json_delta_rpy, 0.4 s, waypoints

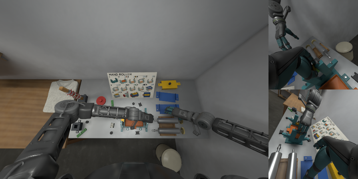R 281 -295 1003, 1 0 -100, 53 85 0, 96, tips 15 -12 123, 21 106 124, 4 106 125, -13 107 122. L 248 -103 945, 1 -3 -100, 13 99 -3, 19, tips 15 -30 124, 21 -67 125, 4 -62 125, -13 -63 121. Base. Head 0 69. Camera 216 0 1722, 36 0 -93, 0 -100 0

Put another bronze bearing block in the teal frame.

{"right": {"position": {"x": 0.3, "y": 0.3, "z": 0.1}, "thumb": {"thumb_x": -0.1, "thumb_y": 0.1, "thumb_z": 0.0}, "index": {"index_x": 0.0, "index_y": -0.1, "index_z": 0.0}, "ring": {"ring_x": 0.0, "ring_y": -0.1, "ring_z": 0.0}}, "left": {"position": {"x": 1.0, "y": 0.9, "z": -61.3}, "rotation": {"roll": 0.1, "pitch": 0.0, "yaw": -0.1}, "grip": 0.05, "thumb": {"thumb_x": -0.4, "thumb_y": -12.2, "thumb_z": -3.3}, "index": {"index_x": -0.8, "index_y": 7.6, "index_z": -2.2}, "middle": {"middle_x": 0.2, "middle_y": 2.4, "middle_z": -0.9}, "ring": {"ring_x": 0.4, "ring_y": 2.3, "ring_z": -0.5}}}
